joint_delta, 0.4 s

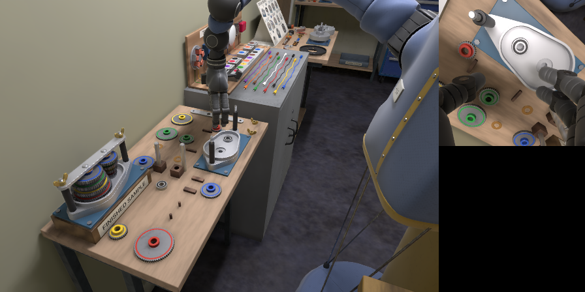R joints 120 38 -118 121 -70 15 58, 650 -176 128, 0 0 -100, -38 92 0, 72, tips 0 -48 175, 15 46 177, -15 47 177. Torso joints 645. Base. Camera 468 725 656, 15 -80 -58, -98 -19 0

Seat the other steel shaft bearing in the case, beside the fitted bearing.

R510408525420500557448474t500517488i500488489m500488490 T499 B500500500
